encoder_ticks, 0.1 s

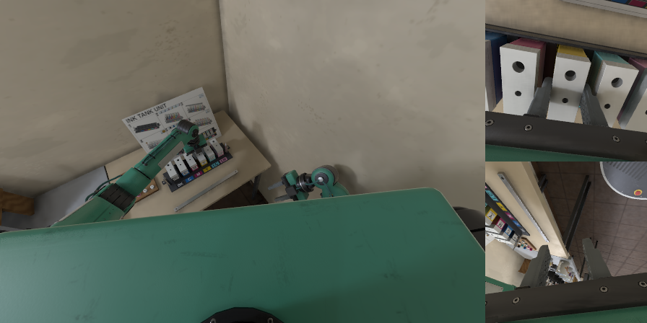R joints -21 24 -4 130 -120 86 -101, 316 -160 185, 4 67 -74, -82 -40 -41, 44. L joints 35 22 -49 77 40 -88 65, 604 179 78, 0 0 -100, 47 -88 0, 36. Torso joints 855. Base. Head -6 61. Camera 120 -7 828, 49 -5 -87, -11 -99 0
1812,2317,1997,3524,677,3032,895,44,2449,2304,1487,2922,2504,1047,2783,36,855,0,0,2048,1979,2737

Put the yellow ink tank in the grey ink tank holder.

1811,2318,1997,3524,677,3032,895,44,2450,2303,1487,2921,2504,1047,2783,46,855,0,0,2048,1980,2737
